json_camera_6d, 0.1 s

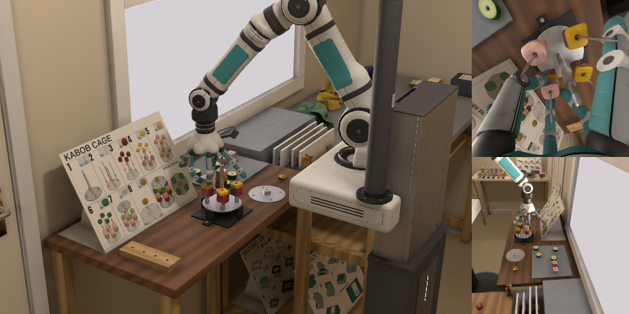R -87 59 2162, 2 91 40, -42 38 -83, 31, tips 0 -22 147, 106 -34 135, 15 19 147, -14 19 147, -105 -34 136. Base. Camera 1918, 0 -91 -41
{"arm": {"position": [-0.087, 0.059, 2.162], "rotation": [0.909, 0.151, -0.387, -0.415, 0.375, -0.829], "gripper": 0.031, "thumb": [0.000, -0.022, 0.147], "index": [0.106, -0.034, 0.135], "middle": [0.015, 0.019, 0.147], "ring": [-0.014, 0.019, 0.147], "little": [-0.105, -0.034, 0.136]}, "base": [0.000, 0.000, 0.000]}

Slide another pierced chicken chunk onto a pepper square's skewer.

{"arm": {"position": [-0.087, 0.051, 2.158], "rotation": [0.909, 0.151, -0.388, -0.416, 0.375, -0.829], "gripper": 0.034, "thumb": [0.000, -0.024, 0.147], "index": [0.104, -0.034, 0.137], "middle": [0.016, 0.022, 0.147], "ring": [-0.015, 0.021, 0.147], "little": [-0.101, -0.033, 0.138]}, "base": [0.000, 0.000, 0.000]}
